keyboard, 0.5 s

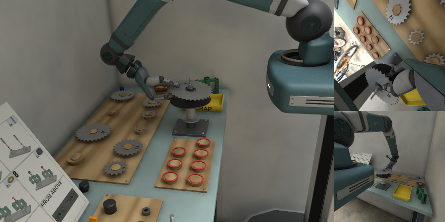R 9 394 971, 99 -1 -13, -1 99 -15, 0, tips 15 39 124, 23 53 124, 5 49 125. Base. Camera 533, -2 44 90, 100 5 0

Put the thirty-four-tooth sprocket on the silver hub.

> a1 f3 w2 l1
